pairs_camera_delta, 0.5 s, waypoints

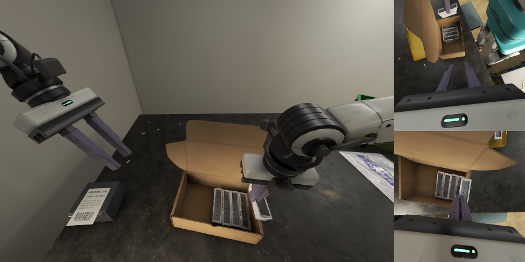R 165 184 370, 2 72 69, 99 8 -12, 3. L -193 67 328, 49 75 45, -18 59 -79, 34. Base. Head 0 37. Camera 530, 0 -80 -60

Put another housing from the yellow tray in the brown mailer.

R: position x=-138 y=+3 z=+52 rotation rx=+7.6 ry=+2.3 rz=+0.8 grip=-3 | L: position x=+0 y=+0 z=+0 rotation rx=+0.0 ry=+0.1 rz=-0.1 | base forward=+0 left=+0 turn_left=+0.0 | head pan=+0.1 tilt=+0.0
